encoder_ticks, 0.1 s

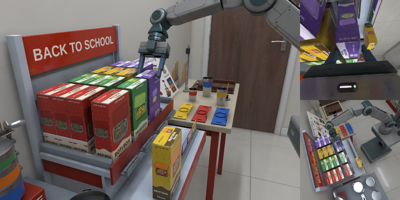R joints 19 45 11 63 28 78 -102, 694 -20 268, 6 57 -82, -99 11 0, 68. Torso joints 542. Base. Camera 451 785 478, 27 -90 -35, -96 -28 -2
2262,2555,2169,2764,2367,2933,892,68,542,0,0,2048

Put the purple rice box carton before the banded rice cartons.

2254,2560,2172,2788,2368,2901,887,68,542,0,0,2048
